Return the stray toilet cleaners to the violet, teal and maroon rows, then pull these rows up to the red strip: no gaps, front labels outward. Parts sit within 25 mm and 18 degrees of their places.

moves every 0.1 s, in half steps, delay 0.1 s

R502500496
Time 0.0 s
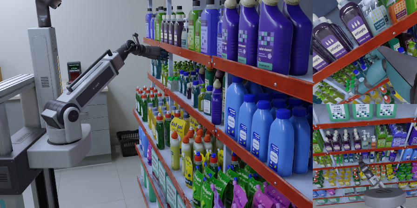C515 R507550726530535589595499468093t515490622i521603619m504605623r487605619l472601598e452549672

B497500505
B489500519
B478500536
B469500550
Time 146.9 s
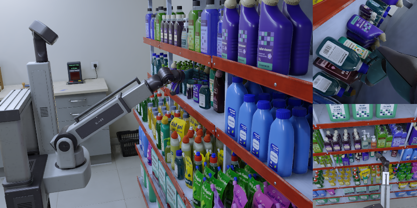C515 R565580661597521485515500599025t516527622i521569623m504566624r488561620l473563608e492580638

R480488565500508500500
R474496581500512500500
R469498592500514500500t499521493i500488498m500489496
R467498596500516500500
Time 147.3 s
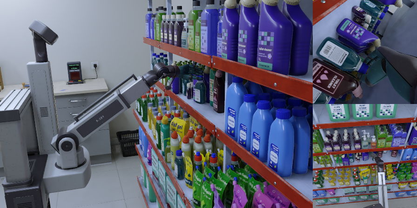C515 R559578678595521477524500597025t516527622i521569623m504566624r488561620l473563608e486578656

R467500596500518500500
R466500594500518500500
R466500591500518500500
R468500587500518500500
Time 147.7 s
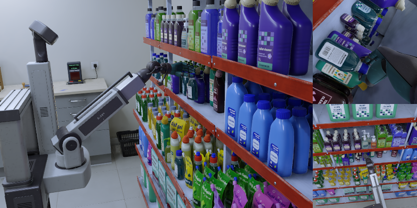C515 R551578697591521465535500594025t515527622i522568623m504566624r488561620l473563608e478578680

R475498576500516500500
R480498561500514500500
R485504543500510500500
R491512527500506500500
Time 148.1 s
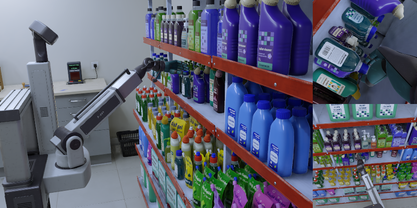C515 R545578713587521455546500589025t515527622i522568623m504566624r488561620l473563608e473578698

R498524511
R501532502
R502534496
R501528497501500502500
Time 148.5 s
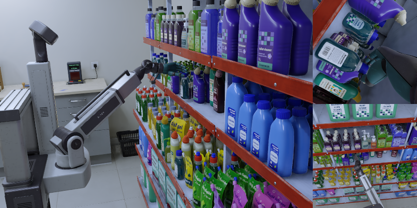C515 R544584715586521453548500588025t515527622i522568623m504566624r488561620l473563608e472584699

R502516499
Rt501516495i499492498m500491497
R503504498t501506499i500497500m500497499
Rt501500500i501500500m500501500
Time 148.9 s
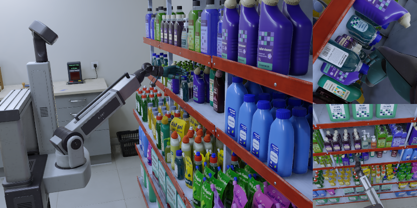C515 R544587715586521453548500588026t514527622i521568623m504567624r488561620l473563608e472585699

Rt501500500i501501500r500501500l500501500
Rt501500500m501501500r500502500l500502500
Rt501500500i500501500
Rt502498500i500503500m500503500r500504500l500504500
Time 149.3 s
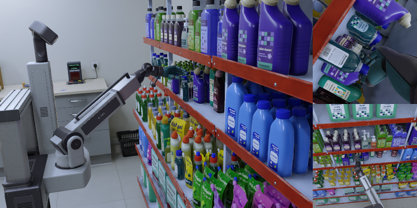C515 R544587715586522453548500588030t514524622i522570623m504569624r488563620l473565608e472585699

Rt502494499i500506500m500508499r500508500l500508500
Rt502491499i499508500m500510499r500509500l501511499
Rt501492499m500507499r500510500l500510499
Rt500497500i499502500r500508500
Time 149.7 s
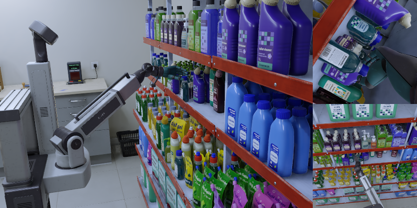C515 R544587715586522453548500588046t516517621i521577623m504578623r488572620l473575607e472585699

hold
Rt499502501m500499500
hold
Rt500501500
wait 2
Rt500498500i500502500m500502500r500503500l500502500
R501500497500498500500t500499500i500501500r500502500l500501500
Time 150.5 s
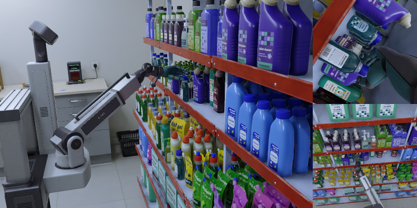C515 R544587715586522453548500588045t515517622i521578623m504578623r488578620l473578607e472585699

Rt500496500i500504500m500504500r500504500l500504499
R501500497500498500500t500499500i500501500m500501500r500501500
Rt500496500i500504500m500504500r500504500l500505499
R502500496499498498500i500502500m500502500r500502500l500501500
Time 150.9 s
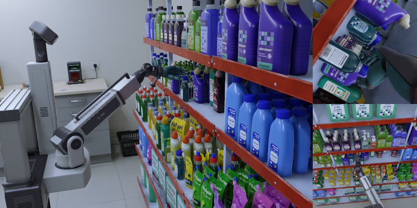C515 R544587715587521455546500589052t515514622i521581623m504582623r488582620l472583606e472585699

R502500496t500495500i500505500m500505500r500505500l500503499
R501500497500498500500t500498500i500502500m500502500r500502500
R501500497t500495500i500505500m500505500r500505500l500505499
R500500496500496500500t500498500i500502500m500502500r500502500l500501500
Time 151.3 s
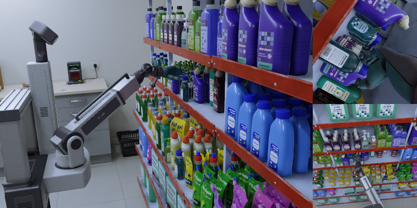C515 R544587715587521456545500589059t515511622i521585623m504585623r488585620l472586605e472586698

Rt500495500i500505500m500505500r500505500l500503499
Rt500498500i500501500m500502500r500502500l500502499
R502500496502498499500t500495500i500504499m500505500r500505500l500505498
R501502497502496499500t500498500i500501500m500501500r500501500l500501500
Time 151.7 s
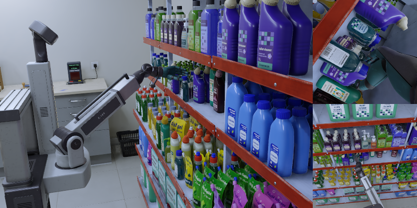C515 R543587715588520458543500590067t515506622i521589623m504589623r487590620l472589604e471586696

R496502493499490498500t500496500i500504499m500503500r500503500l500502500
R491500489498480497500m500502500l500501500
R487500487499472498500l500503499
R484502486499468498500r500501500
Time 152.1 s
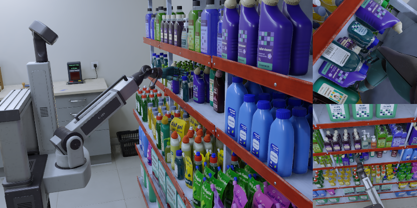C515 R541588714594518470530500595074t515503622i521592622m504592623r487592620l472591603e469587689

R484500482499466498500m500501500r500501500
R486500478502466499500t500498500i500501500m500502500r500502500l500502499
R489500476502470499500t500497500i500503499m500504500r500504500l500503499
R493500474500474500500t500498500i500501500m500501500r500502500l500501500
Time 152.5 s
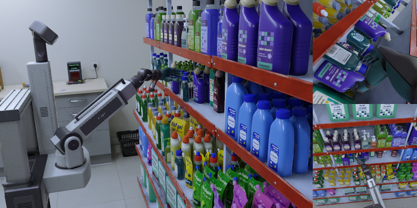C515 R537588711598517494506500600077t515501622i521593622m504594623r487594620l472594602e469589675

R496500472500476500500t500496500i500504499m500504500r500504500l500503499
R499500472501478497500t500498500i500502500m500501500r500501500l500501500
R501502473501480497500t500495500i500504499m500505500r500504500l500503498
R501500473502482499500t500498500i500501500m500502500r500501500l500501499
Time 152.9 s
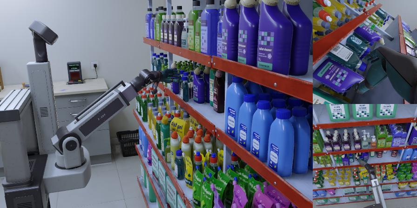C515 R536588705598515511489500599084t515498622i521597621m504597623r487598620l472596601e472590664

R504500473500486500500t500496500i500504499m500505500r500505500l500503498
R506500477500490500500i500502500m500502500r500502500l500502499
R507500478502494499500t500495500i500505499m500505500r500503500l500502499
R509500477502494499500t501498500i500502500m500502500l500502499
